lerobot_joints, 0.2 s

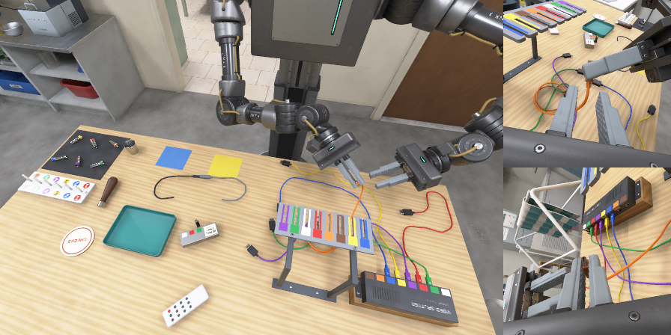R joints 32 -4 -58 99 -2 -54 -101, 537 194 192, 65 67 -36, 24 -64 -73, 7. L joints 77 68 -107 110 -4 20 -115, 519 245 193, 35 -86 -37, -93 -38 0, 23. Torso joints 823. Base. Camera 916 -4 693, -59 -13 -80, -21 98 0
{"right_j1.pos": 31.7, "right_j2.pos": -4.2, "right_j3.pos": -57.5, "right_j4.pos": 99.4, "right_j5.pos": -2.2, "right_j6.pos": -53.6, "right_j7.pos": -101.0, "right_grip.pos": 6, "left_j1.pos": 77.4, "left_j2.pos": 68.2, "left_j3.pos": -106.6, "left_j4.pos": 109.7, "left_j5.pos": -4.2, "left_j6.pos": 20.1, "left_j7.pos": -114.9, "left_grip.pos": 21, "t1.pos": 822.6, "forward.pos": 0.0, "left.pos": 0.0, "turn_left.pos": 0.0}

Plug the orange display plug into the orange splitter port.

{"right_j1.pos": 31.4, "right_j2.pos": -4.2, "right_j3.pos": -57.1, "right_j4.pos": 99.3, "right_j5.pos": -3.3, "right_j6.pos": -52.5, "right_j7.pos": -100.3, "right_grip.pos": 0, "left_j1.pos": 76.9, "left_j2.pos": 67.4, "left_j3.pos": -106.5, "left_j4.pos": 109.7, "left_j5.pos": -3.9, "left_j6.pos": 19.2, "left_j7.pos": -114.7, "left_grip.pos": 21, "t1.pos": 822.6, "forward.pos": 0.0, "left.pos": 0.0, "turn_left.pos": 0.0}
